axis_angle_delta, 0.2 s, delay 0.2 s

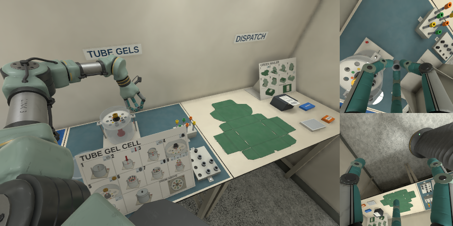R 308 -460 1345, 0 0 -100, 0 100 0, 142, tips 0 -82 147, 71 41 147, -71 41 147. L 501 510 1090, 17 -17 -97, 51 -82 24, 17, tips 0 17 146, 14 -8 146, -14 -7 146. Base. Head 33 40. Camera 96 46 1550, 64 41 -65, 54 -84 0

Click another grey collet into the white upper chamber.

right position: 0.0 0.1 0.0; rotation: -0.46 0.88 0.11 0.1
left position: -3.1 8.1 -1.9; rotation: -0.36 -0.66 -0.65 3.1; gripper: 0.2; thumb: 0.0 -0.8 -0.3; index: -1.0 0.8 -0.6; middle: 1.0 0.5 -0.5
